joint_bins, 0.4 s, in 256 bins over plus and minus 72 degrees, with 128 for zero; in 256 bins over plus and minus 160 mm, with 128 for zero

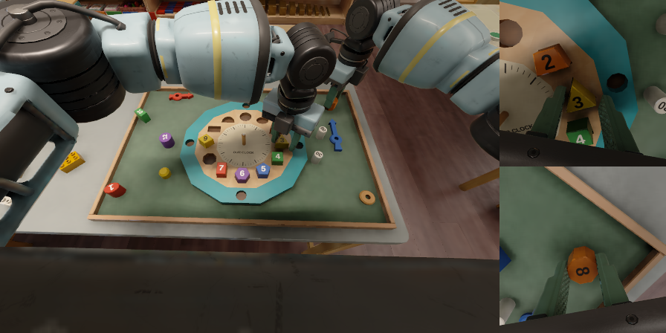R joints 117 26 -81 59 81 -92 -14, 667 -229 37, 0 0 -100, 74 -68 1, 30. L joints 128 -1 -99 78 96 -82 48, 504 -76 46, 0 0 -100, -51 -86 0, 38. Torso joints 299. Base. Head 1 60. Camera 213 2 422, 50 1 -87, 2 -100 0

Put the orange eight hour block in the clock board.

129 128 128 128 128 127 128 56 129 128 129 128 129 127 128 89 128 128 128 128 128 128
